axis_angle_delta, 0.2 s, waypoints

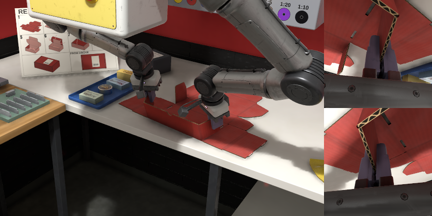R 334 -190 62, 33 -4 -94, 49 86 13, 2. L 371 91 64, 33 -5 -94, -23 96 -13, 2. Camera -758 -671 701, 76 48 -45, 54 -84 3

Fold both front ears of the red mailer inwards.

right position: 1.2 3.0 0.1; rotation: -0.32 0.03 0.95 38.6; gripper: 0.0
left position: -0.1 -4.7 -0.1; rotation: 0.35 -0.05 -0.94 37.4; gripper: 0.0
